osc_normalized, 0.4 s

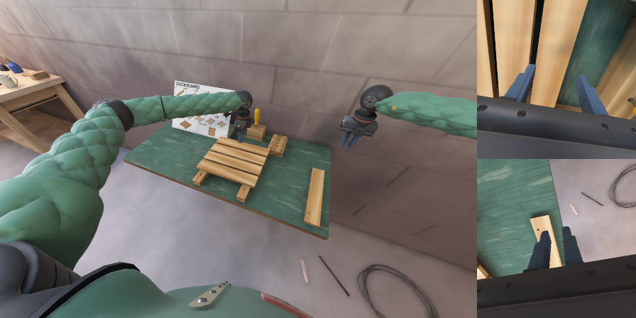R 755 -356 189, 0 0 -100, -21 -98 0, 19. L 838 121 102, 0 0 -100, 98 -21 0, 61. Base. Head 11 45. Camera 145 13 648, 68 13 -72, 18 -98 0

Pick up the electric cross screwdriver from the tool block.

[0.000, 0.000, 0.000, 0.000, 0.000, 0.000, 0.65, 0.228, 0.030, 0.508, 0.000, 0.000, 0.000, -0.12, 0.000, 0.000, 0.000, 0.000, 0.000]
